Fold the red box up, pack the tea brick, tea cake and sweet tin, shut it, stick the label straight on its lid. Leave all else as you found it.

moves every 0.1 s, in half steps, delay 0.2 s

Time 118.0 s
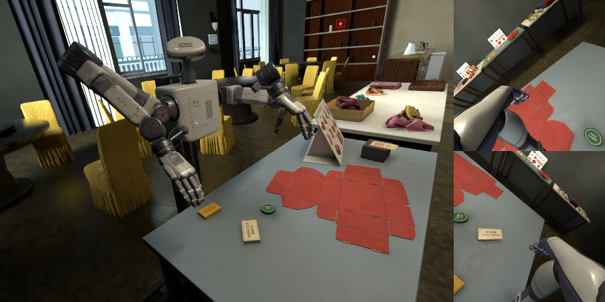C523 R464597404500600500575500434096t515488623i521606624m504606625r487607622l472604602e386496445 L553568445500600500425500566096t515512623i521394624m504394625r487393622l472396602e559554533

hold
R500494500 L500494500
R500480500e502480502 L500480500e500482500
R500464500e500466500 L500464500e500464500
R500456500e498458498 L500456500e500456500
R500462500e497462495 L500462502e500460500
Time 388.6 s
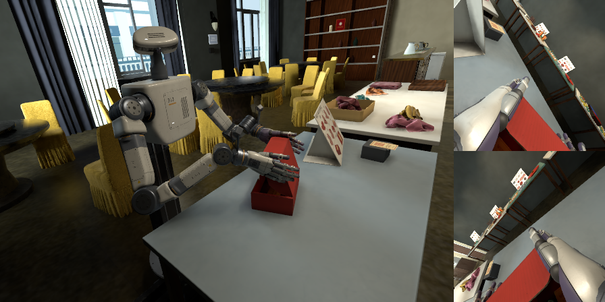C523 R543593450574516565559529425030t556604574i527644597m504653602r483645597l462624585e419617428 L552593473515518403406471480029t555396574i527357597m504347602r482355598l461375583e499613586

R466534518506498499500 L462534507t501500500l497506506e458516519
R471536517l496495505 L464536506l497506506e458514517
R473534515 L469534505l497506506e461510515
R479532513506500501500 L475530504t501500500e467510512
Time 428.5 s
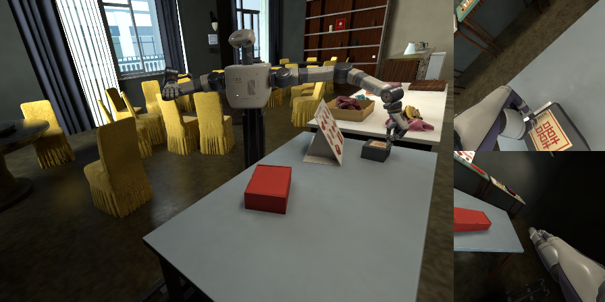C523 R430557553505594466515466407030t556604574i527643597m504653602r483645598l460623585e392556659 L702617530476594524434466567000t515461624i517450625m506456572r490460563l479460557e667540608

L480470519m500500497r500500497l500500498
L482464519t502483493m500500497r500499497l500500498
L483460517
L482452519t502484494m500500497r500499497l500499498
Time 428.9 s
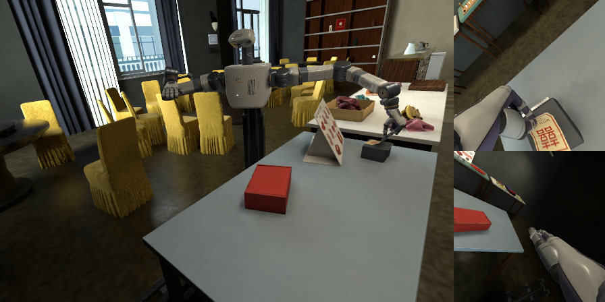C523 R430557553505594466515466407030t556604574i527643597m504653602r483645598l460623585e392556659 L699612533476594524434466567000t515461624i517451625m506456569r490460561l479460555e669537614

L480444521
L480436521m500500497r500499498l500499498
L480436519
L488460510
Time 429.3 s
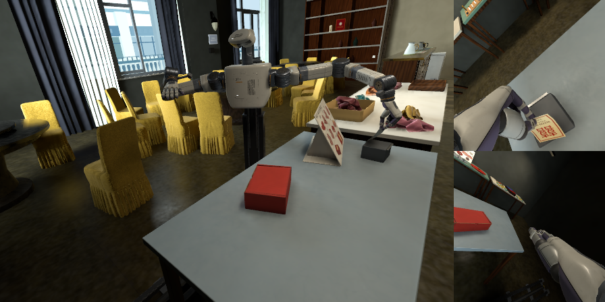C523 R430557553505594466515466407030t556604574i527643597m504653602r483645598l460623585e392556659 L695602537476594524434466567000t514460623i517451625m506456565r490459557l478459552e669533621

L497486504m500499499r500498499
hold
hold
L467488470496510501500
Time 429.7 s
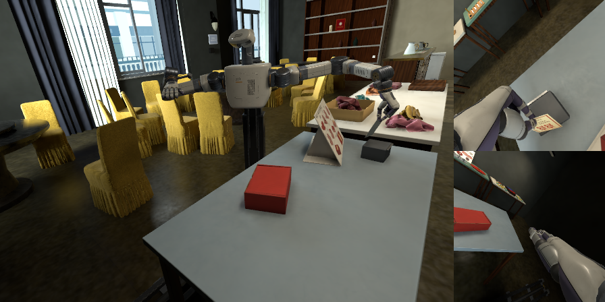C523 R430557553505594466515466407030t556604574i527643597m504653602r483645598l460623585e392556659 L692593540476594524434466567000t514460623i517451625m506456563r490458556l478459551e669531625

L433476441490522500500
L420470427486526499500
L422470425486524499500
L424470425486524499500
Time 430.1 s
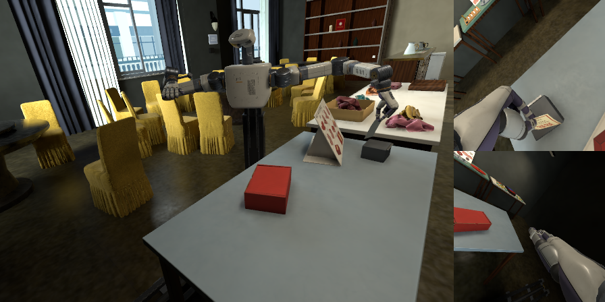C523 R430557553505594466515466407030t556604574i527643597m504653602r483645598l460623585e392556659 L686591534478595522439468573000t514460623i517451625m506455563r490457556l478459551e669532623

L422470427486526499500
L421470429486526499500
L421470429486526499500
L423470429486524499500
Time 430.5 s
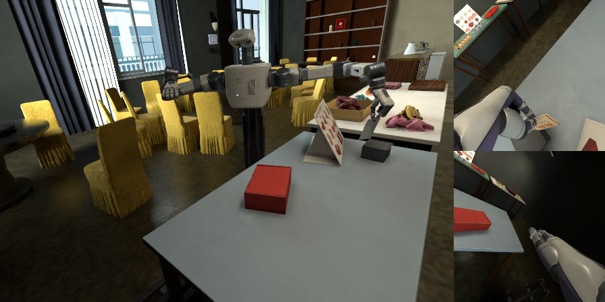C523 R430557553505594466515466407030t556604574i527643597m504653602r483645598l460623585e392556659 L669585518482597516454477585000t514460623i517451625m506455563r490457556l478459551e668536614

L422470427486524501500
L421470431486526501500
L418470438486528499500
L410470447484530499500
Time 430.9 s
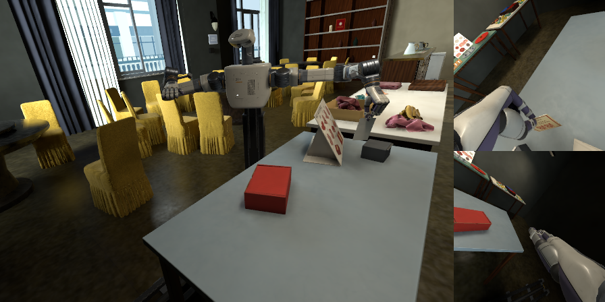C523 R430557553505594466515466407030t556604574i527643597m504653602r483645598l460623585e392556659 L653578502484598510470486594000t514460623i517451625m506455563r490457556l478459551e665542601

L405470461482530499500t503485494
L403470476482532499500
L400470492482534501500
L399472508482534501500
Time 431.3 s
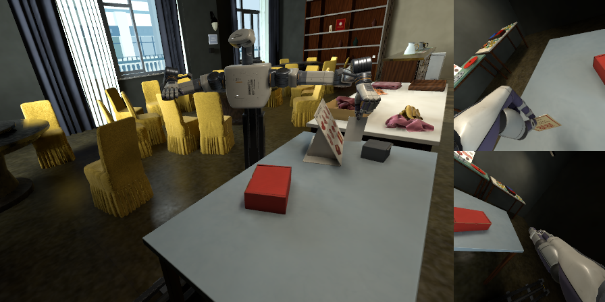C523 R430557553505594466515466407030t556604574i527643597m504653602r483645598l460623585e392556659 L634572490486599502491497600000t515460623i517451625m506455563r490457556l478459551e661545591

L400476525482534501500e505492505
L402478537482534501500
L404478548482534501500
L407480554484532501500
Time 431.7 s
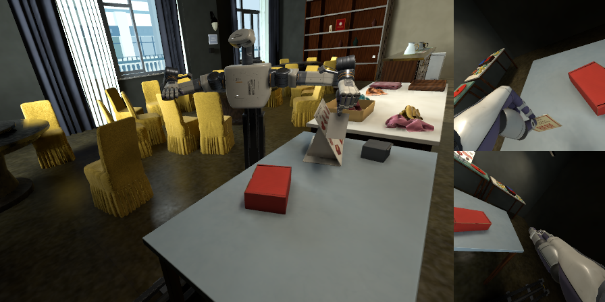C523 R430557553505594466515466407030t556604574i527643597m504653602r483645598l460623585e392556659 L612566491486599492516511598000t515460623i517451625m506455563r490457556l478459551e660546589

L407482554484532501500
L407482554484532501500
L407482554484534501500
L409482555484534499500
